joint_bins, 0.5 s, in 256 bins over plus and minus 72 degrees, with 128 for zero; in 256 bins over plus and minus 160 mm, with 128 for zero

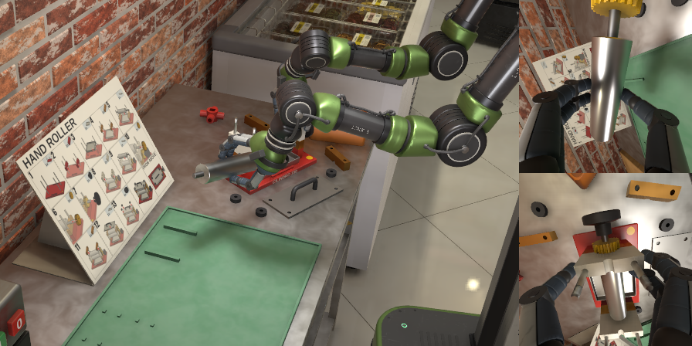R joints -20 16 85 -36 -84 -118, 582 -108 956, -3 -2 -100, -72 69 1, 79, tips 0 -48 145, 12 56 146, -12 41 146. L joints 12 18 90 2 -92 -51, 684 276 1032, 68 -39 -62, -41 50 -76, 37, tips 0 28 145, 12 -26 146, -12 -26 146. Torso joints 762. Base. Camera 533 1580 1859, 6 -84 -54, -99 -11 7

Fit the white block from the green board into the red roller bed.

127 129 136 128 120 123 211 128 111 128 128 144 127 128 146 128 108 127 135 127 111 147 45 128 128 128 128 128 128 128 128 128 128 128 128 128
